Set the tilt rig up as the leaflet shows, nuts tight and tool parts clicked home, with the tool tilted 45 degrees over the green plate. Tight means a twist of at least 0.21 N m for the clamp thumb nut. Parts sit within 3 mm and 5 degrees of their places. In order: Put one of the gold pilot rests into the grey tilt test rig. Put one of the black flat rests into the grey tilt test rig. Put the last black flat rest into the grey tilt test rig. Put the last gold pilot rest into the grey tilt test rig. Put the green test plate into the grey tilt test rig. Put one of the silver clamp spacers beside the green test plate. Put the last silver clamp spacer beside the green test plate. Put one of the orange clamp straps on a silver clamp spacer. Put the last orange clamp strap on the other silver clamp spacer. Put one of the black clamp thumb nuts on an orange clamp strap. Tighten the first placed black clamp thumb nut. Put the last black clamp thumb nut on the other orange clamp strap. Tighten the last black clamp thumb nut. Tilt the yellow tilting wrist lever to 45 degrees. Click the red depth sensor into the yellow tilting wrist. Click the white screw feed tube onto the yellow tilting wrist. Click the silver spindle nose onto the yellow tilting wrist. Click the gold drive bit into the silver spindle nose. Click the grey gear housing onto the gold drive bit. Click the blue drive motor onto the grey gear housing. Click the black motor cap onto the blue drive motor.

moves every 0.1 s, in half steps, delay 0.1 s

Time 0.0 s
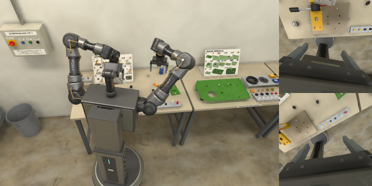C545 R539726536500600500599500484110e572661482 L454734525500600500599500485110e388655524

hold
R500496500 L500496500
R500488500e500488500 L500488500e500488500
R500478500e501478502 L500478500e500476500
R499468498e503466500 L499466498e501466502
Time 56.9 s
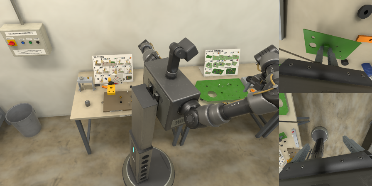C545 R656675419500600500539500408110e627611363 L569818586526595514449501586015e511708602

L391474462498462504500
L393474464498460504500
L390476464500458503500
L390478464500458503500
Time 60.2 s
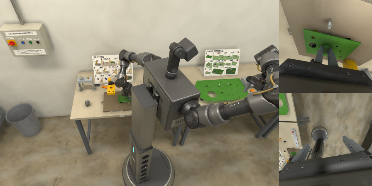C545 R656675419500600500539500408110e627611363 L475822554496594534401500488015e472722581

L500508500
L500506500
L500504500
hold
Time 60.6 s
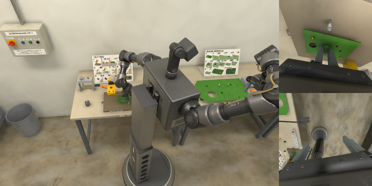C545 R656675419500600500539500408110e627611363 L475824554496594534401500488015e473723581

hold
L500502500498500501515
L500502500498500501510
hold
hold
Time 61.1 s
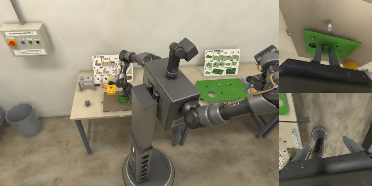C545 R656675419500600500539500408110e627611363 L475824554496594534401500488029e473722581

hold
hold
L500494500
L500480500
L507466502
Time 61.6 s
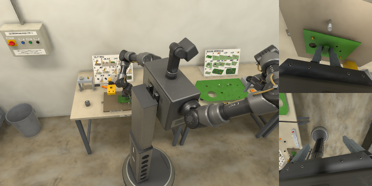C545 R656675419500600500539500408110e627611363 L475823555496594534401500488025e473722582

L530460509
L555458522
L573460538
L583460551
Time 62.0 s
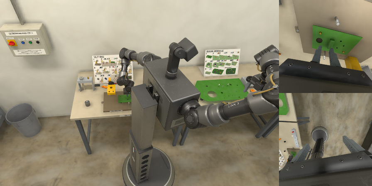C545 R656675419500600500539500408110e627611363 L483815558496594534401499488025e476715587

L584462561
L578464563
L567468559499500498500
L558472556
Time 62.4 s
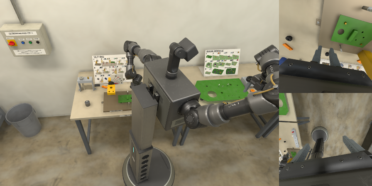C545 R656675419500600500539500408110e627611363 L500808570496594534401500488025e485698597

L553474555
L550474558
L551474562
L556472571
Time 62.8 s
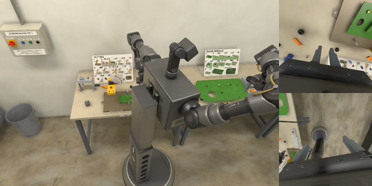C545 R656675419500600500539500408110e627611363 L511802582497594534401501489025e490685600

L561470577
L562466581
L560466583501500502500
L561466587
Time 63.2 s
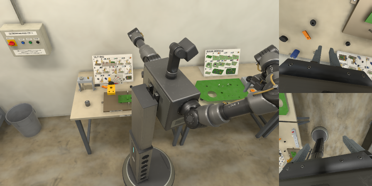C545 R656675419500600500539500408110e627611363 L524795598497594533401501488025e491681600

L560468586
L557468585
L555466586
L555464589
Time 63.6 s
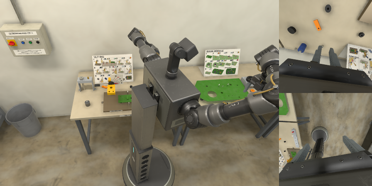C545 R656675419500600500539500408110e627611363 L536789616496594534401500488025e492683601

L554462591
L548462590
L544462591
L535466580
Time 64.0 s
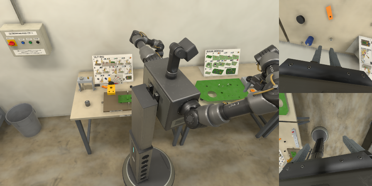C545 R656675419500600500539500408110e627611363 L547781635496594533401500488025e496691602

L526470564
L517476546
L511484530
L506492516
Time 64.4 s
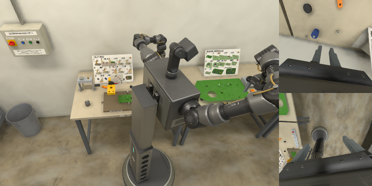C545 R656675419500600500539500408110e627611363 L552775647496594533401500488025e501696602

hold
hold
hold
R500502500 L499502498
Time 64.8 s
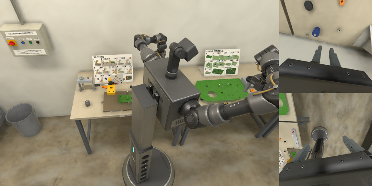C545 R656675419500600500539500408110e627611363 L552775648496594534401500488025e501697603

R500510500e500510500 L499510498e500510500
R500524500e500524500 L500522500e500524500
R500536500e499538498 L500536500e503538500
R500546500e500544497 L500546500e503544500
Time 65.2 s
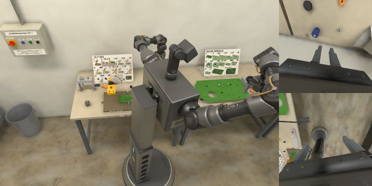C545 R656680419500600500539500408110e627615363 L552779648496594534401500488025e501701603

R500554500e506550495 L500554500e503548500
R500552500e505548496 L500550500e502548499
R500544500e500544497 L502544499e500544500
R499540498e499540498 L500540500e500540500
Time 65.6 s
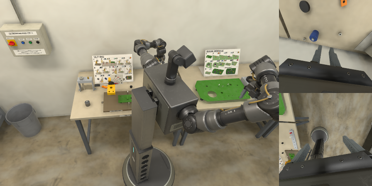C545 R656690419500600500539500408110e628625362 L552790648496594534401500488025e501711602

R499538498e499540498 L500538500e500540500
R500540500e500542500 L499540498e500540500
R500540500e500542500 L500542500e500542500
R500542500e500542500 L500542500e500542500
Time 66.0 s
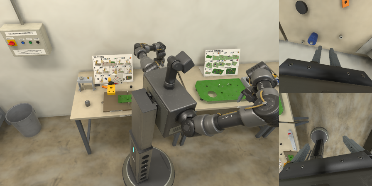C545 R656699419500600500539500408110e628634362 L552798648496594534401500488025e501720602

R500542500e499542498 L500540500e500542500
R500542500e499542498 L500540500e500540500
R502542499e498542501 L500542500e501542502
R502540499e498542501 L500542500e500542500
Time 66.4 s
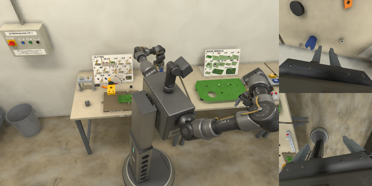C545 R656708419500600500539500408110e628643362 L552807648496594534401500488025e501728603

R500540500e497542500 L500540500e500544500
R500534500e496540501 L500532500e500540500
R499522498e494528502 L499522498e500530500
Le500514500
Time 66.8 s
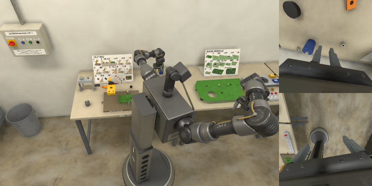C545 R656715419500600500539500408110e627650363 L552814648496594534401500488025e501736603

hold
hold
hold
hold
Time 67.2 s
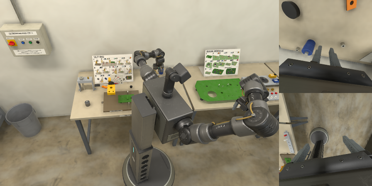C545 R656715419500600500539500408110e627650363 L552814648496594534401500488025e501737602

L504490505500492497511
L509480511501482492500
L518476519503470485500
L524478527505460481500e519502505
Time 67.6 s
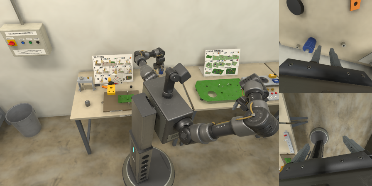C545 R656715419500600500539500408110e627650363 L554811650498594534403506477036e502737603

L531482534505452478500e522502505
L535484539504446473500e528504506
L535488539504442471500
L533490537504442471500
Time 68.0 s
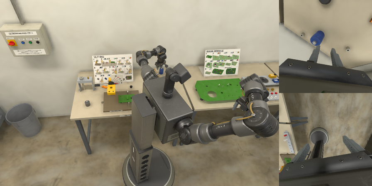C545 R656715419500600500539500408110e627651363 L561808658501593537421524443036e508738604

R500500500 L531492534503442469500
L531492534503444469500
L529496533502444470500
L529498533500444469500
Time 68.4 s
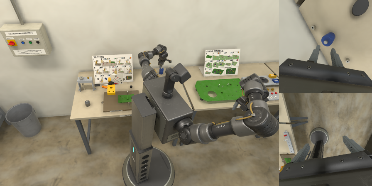C545 R656715419500600500539500408110e627651363 L567806665506592540457538418036e514742604

L529500533500442469500
L528500534499444467500
L529502533499444467500
L528506534499444467500
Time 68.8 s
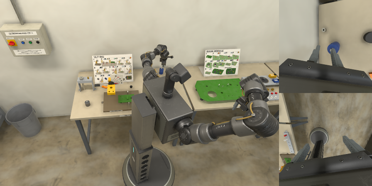C545 R656715419500600500539500408110e627651363 L572806671510590541497542409036e518744604

L529510533499444467500
L529510533498446466500
L529514533496446464500
L528518531495446465500
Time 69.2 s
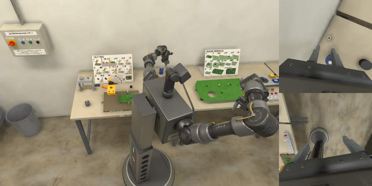C545 R656715419500600500539500408110e627651363 L579809679515588545548533419036e527748603

L527526530495446465500
L526532528495446465500
L522540523495450465500
L517544517495454468500
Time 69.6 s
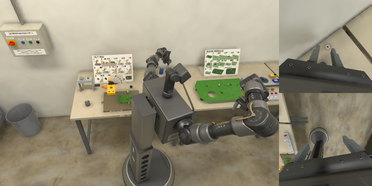C545 R656715419500600500539500408110e627651363 L585816685519586547581513443036e534753602

L509544511495464475500
L504540507498472481500
L503532503500486490500
L503522500
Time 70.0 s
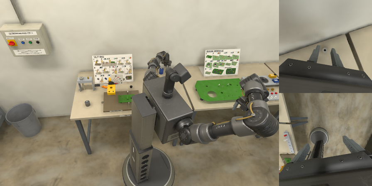C545 R656715419500600500539500408110e627651363 L586824687521585549592500461036e537757600

L500512500500500500500
hold
L500500500
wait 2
L500506500
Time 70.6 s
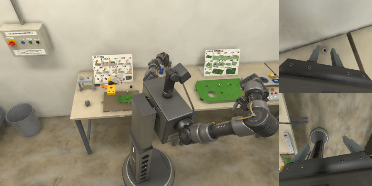C545 R656715419500600500539500408110e627651363 L586826687521585549592500461036e538757600

L499514498
L500524497
L502530499
L502528499
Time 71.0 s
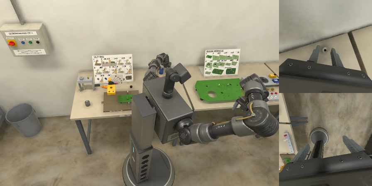C545 R656715419500600500539500408110e627651363 L586828686521585549592500461036e539758599

L502518499
L500508500
L500504500
hold
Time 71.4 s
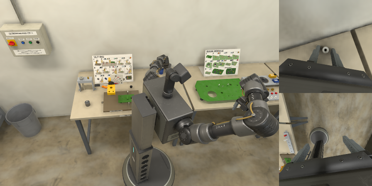C545 R656715419500600500539500408110e627651363 L586833686521585549592500461036e542759598

hold
hold
L500500500500500500474
hold
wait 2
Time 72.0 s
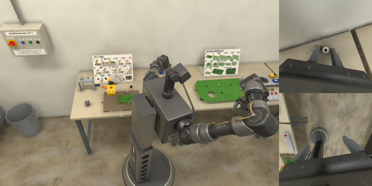C545 R656715419500600500539500408110e627651363 L586833686521585549592500461028e542759598

hold
hold
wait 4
L499482498500502500500
L497462497500504503500
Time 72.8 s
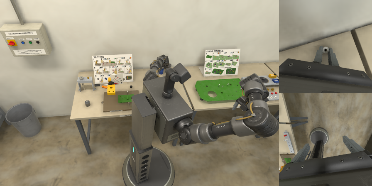C545 R656715419500600500539500408110e627651363 L586833686521585549592500461018e541759598

L491440492496512508500
L483426483496522514500
L468416467494532518500
L450418448492538522500
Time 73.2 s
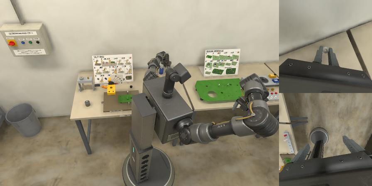C545 R656715419500600500539500408110e627651363 L584820684520587545587506451018e532754601

L433428434489544524500
L426442426487550526500
L421452420486554524500e423454507
L419462417486558524500e413434504
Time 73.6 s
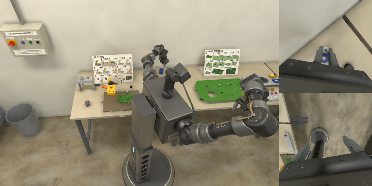C545 R656715419500600500539500408110e627651363 L572807672518592535568514428018e520748603

L415472415485560523500e412426500
L412478412482562522500e413416491
L416484414481562518500
L416488414481564515500
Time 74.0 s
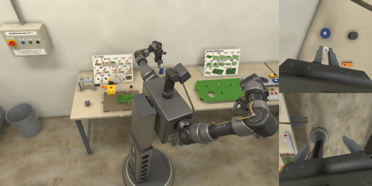C545 R656715419500600500539500408110e627650363 L553800653513598518525514404018e497728602

L419490414480564511500
L418490412479566509500
L417494415479566506500
L419496417480566504500
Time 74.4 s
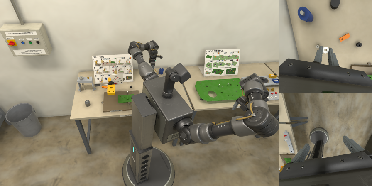C545 R656715419500600500539500408110e627650363 L537798636508600500478502402018e487706596

L417500415478566502500
L417502415479564499500
L417502415478564495500
L415504415476564493500
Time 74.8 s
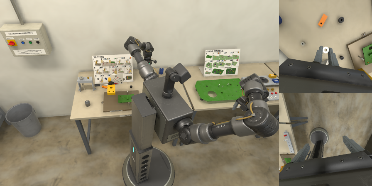C545 R656715419500600500539500408110e627651363 L522799621504599485442490419018e483697592

L415506415477562491500
L415508415477560491500
L413512413477558488500
L416514416479554487500
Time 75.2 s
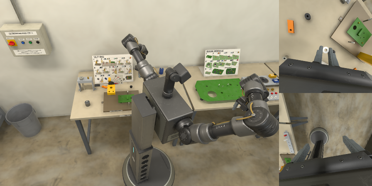C545 R656715419500600500539500408110e627651363 L502800600499594466409485461018e479687586

L417518415479550484500
L417520418480546485500e489500493
L421524423481540487500
L431530432484534487500
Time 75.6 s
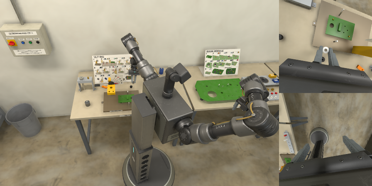C545 R656715419500600500539500408110e627650363 L484804583495589454400492496018e477687584

L448534447485526489500
L466536465491518492500
L483532483
L493522495
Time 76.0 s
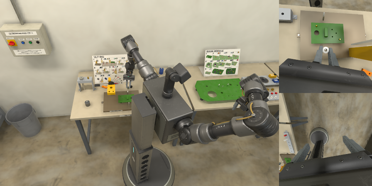C545 R656715419500600500539500408110e627650363 L475811574493585448401500513018e477691586

L500512500500500500500
hold
hold
L500500500
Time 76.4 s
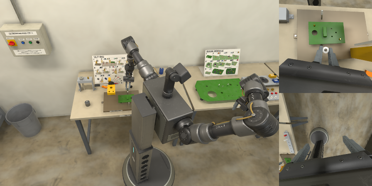C545 R656715419500600500539500408110e627650363 L474814573493585447401500514018e478694588

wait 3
L500502500
L500506500
L500510500
L500512500
L500512500
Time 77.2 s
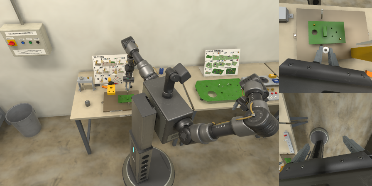C545 R656715419500600500539500408110e627650363 L474815573493585447401500514018e478695588

L500510500
L500510500
L500510500
L500510500
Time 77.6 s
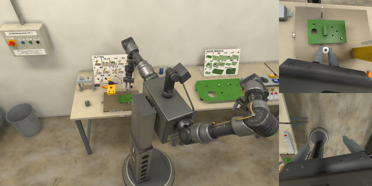C545 R656715419500600500539500408110e627650363 L474818573493585447401500514018e478697589

L500510500
L500510500
L500510500
L500512500
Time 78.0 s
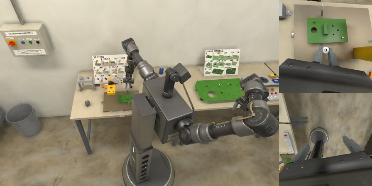C545 R656715419500600500539500408110e627650363 L474820573493585447401500514018e478699590

L500512500
L500510500
L500510500
L500510500
